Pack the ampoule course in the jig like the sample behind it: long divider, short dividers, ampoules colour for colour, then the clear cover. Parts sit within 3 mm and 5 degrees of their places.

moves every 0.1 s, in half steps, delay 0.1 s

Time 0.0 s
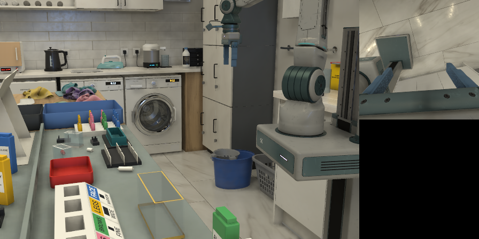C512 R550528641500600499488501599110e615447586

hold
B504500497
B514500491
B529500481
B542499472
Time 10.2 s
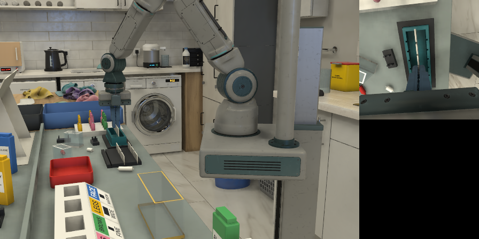C512 R440580587500600500596500528001e494457558

R500504500
R502504499
R500506500
R500508500
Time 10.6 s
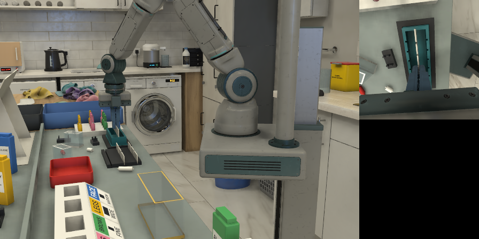C512 R440581587500600500596501528001e493457559

R500500500
hold
hold
hold
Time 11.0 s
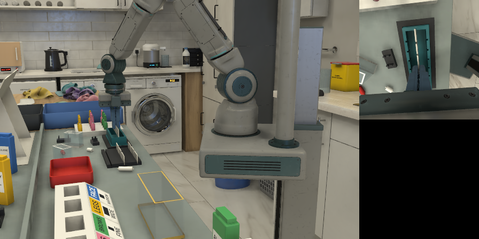C512 R440581587500600500596500528001e493457558

hold
hold
R500496500500498500500
R500492500
R500490500
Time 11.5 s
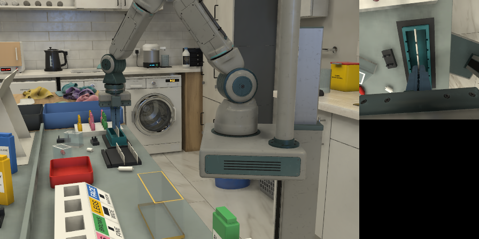C512 R440580587500600500596500529001e494457558

R500492500
hold
hold
hold
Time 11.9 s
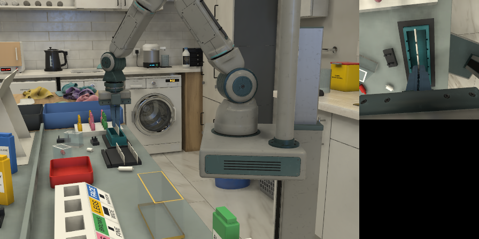C512 R440579587500600500596500529001e494457558

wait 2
R502502499
R502506501
R501508502
R500508500
R500506500500502500500
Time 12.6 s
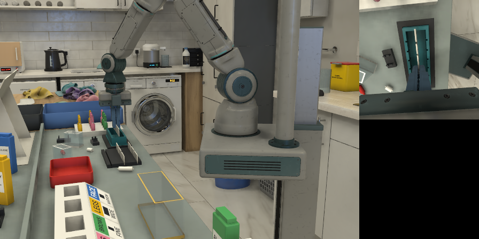C512 R440580588500600500596500529001e494457559

R500504500
R500504500
R500506500
R500510500
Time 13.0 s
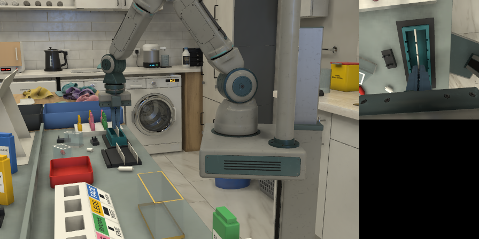C512 R440581587500600499596500528001e493458559

R500500500
hold
hold
hold
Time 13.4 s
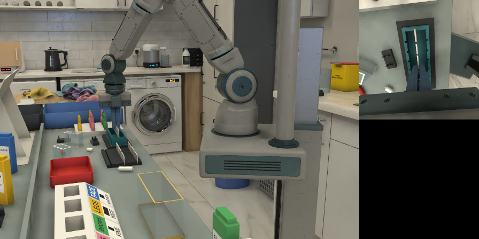C512 R440581587500600500596500528001e493457559

hold
hold
R500498500
R500496500
R500494500
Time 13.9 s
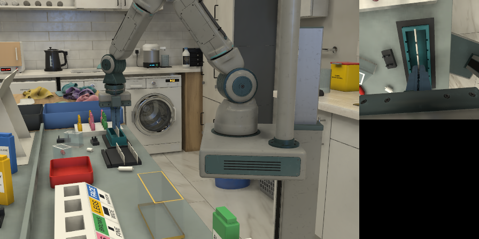C512 R440581587500600500596500528001e493457558

hold
R500502500
hold
R500504500
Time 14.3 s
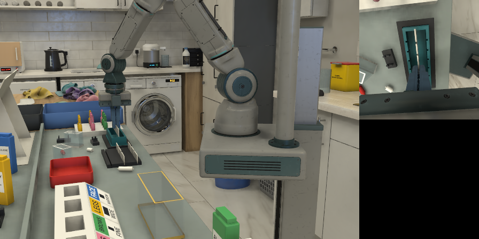C512 R440580587500600500596500528001e494457558

R500504500
R500504500
R500506500
R500508500
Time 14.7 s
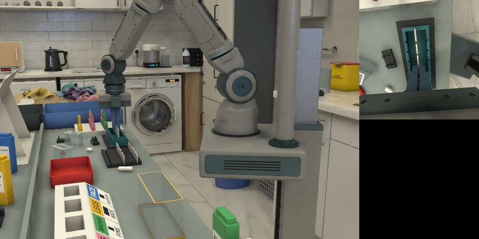C512 R440581587500600500596500528001e493458559

R500510500
R500510500
R500510500
R500512500
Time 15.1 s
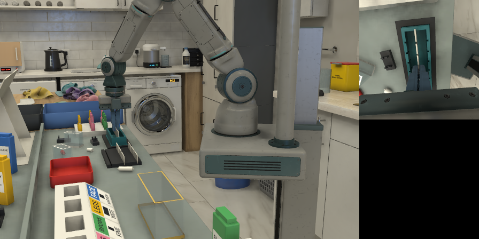C512 R440584587500600500596500528001e491459559

R500512500
R500512500
R500510500
R500510500
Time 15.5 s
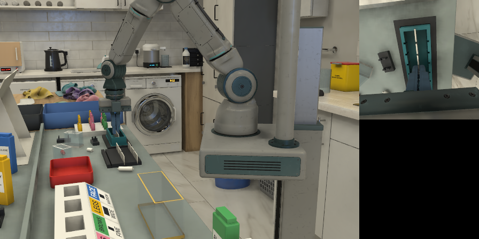C512 R440586587500600500596500528001e490460559

R500508500
R500506500
hold
hold
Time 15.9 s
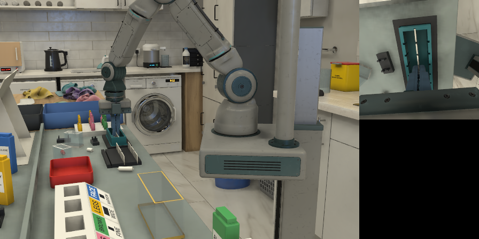C512 R440587587500600500596500528001e489460559

R500500500500500500510
hold
hold
hold
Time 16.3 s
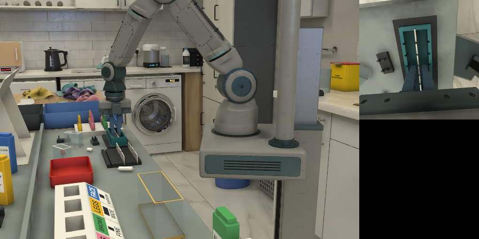C512 R440587587500600500596500528011e489460559

R500498500
R502482499
R502464499
R502460493499500498500
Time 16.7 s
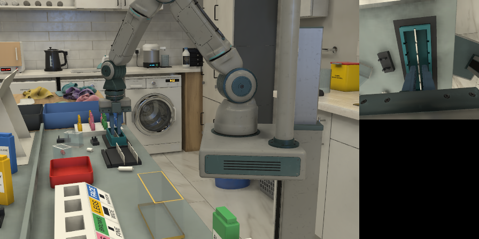C512 R440584587500600500596500528011e492459559

R504468483
R509482454
R516492426498500501500
R521498397
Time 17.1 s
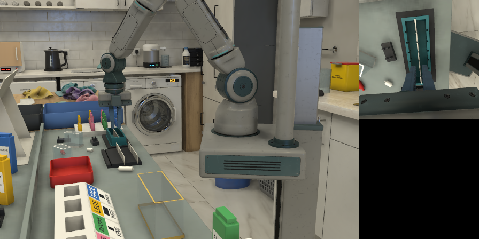C512 R441579581500600500596500528011e495456556

R524502384
R522504393499498498500
R518508417
R510520450
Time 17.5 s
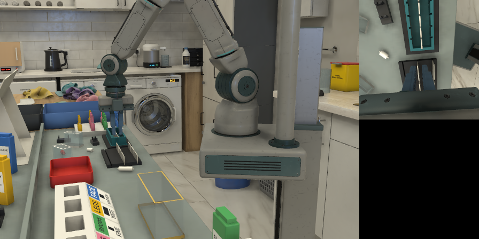C512 R447580557501600500596499529011e502454546

R504528476
R500520494
hold
R500500500
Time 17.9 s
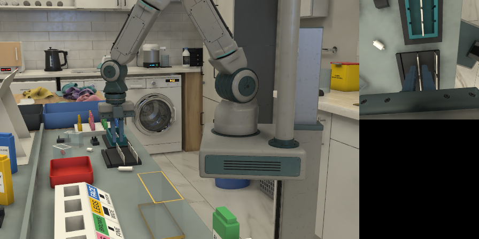C512 R447584554501600500596499529011e500455545

hold
R500502500
R501508502
R499516502
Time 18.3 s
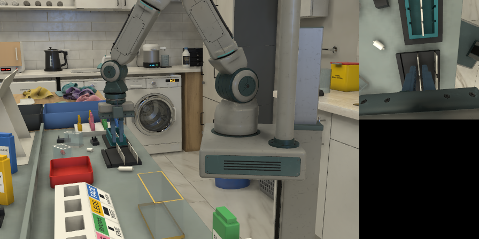C512 R447585554501600499596499529011e499456545

R498518501
R498516501
R500510500
R500506500500502500488
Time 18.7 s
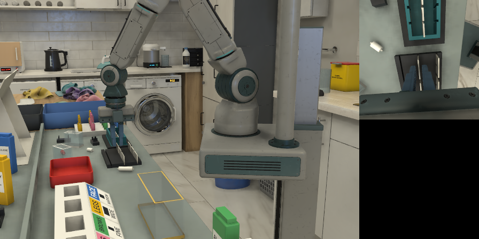C512 R447588554501600499596499529011e497457544

hold
hold
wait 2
R501482502
R501458502
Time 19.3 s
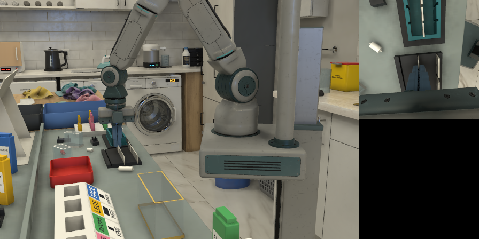C512 R447588554501600499596499528001e497457544

R501426502498496501500
R501408504500488500500
R496424517500464500500
R495456530500438500500
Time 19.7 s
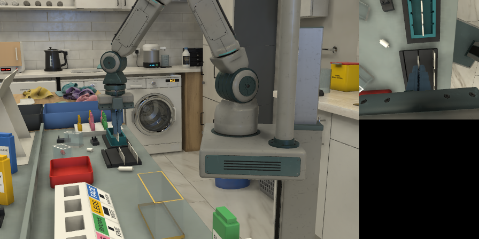C512 R447574554501600499595499532001e507451547

R493484543500418500500
R492496548500406500500
R492500550500400500500
R492502548500398500500
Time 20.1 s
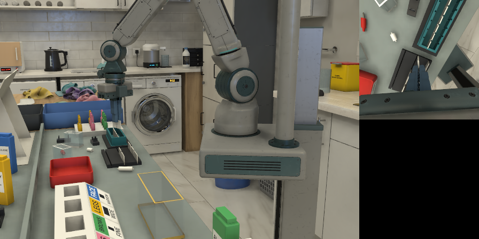C512 R445569562501600499564500577001e509449554

R494516547500398500500
R493532545500402500500
R493540537502422499500
R494538526501448502500
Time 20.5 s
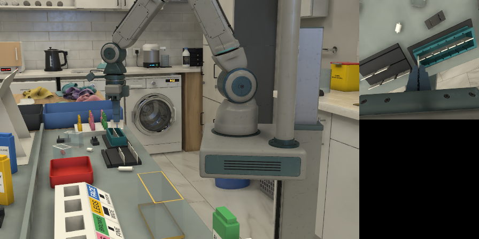C512 R444573573501600499489501599001e503452562

R499528513501472502500
R501514504500490500500
R499506498
hold
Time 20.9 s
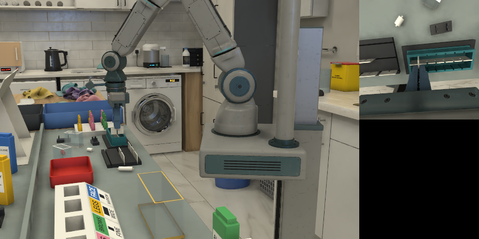C512 R443578576501600499472501596001e500453564

hold
hold
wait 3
R502500501
R502502501
